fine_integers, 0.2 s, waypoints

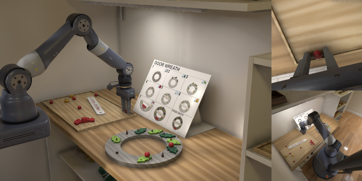R 605 21 824, 0 0 -100, -4 100 0, 33. Base. Camera -245 -1414 1460, 51 80 -30, 84 -54 -3
60483,2110,82442,690,-31390,64,3347,0,0,0

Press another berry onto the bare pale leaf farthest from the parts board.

60484,2130,82006,691,-31405,66,3347,4,2,-1
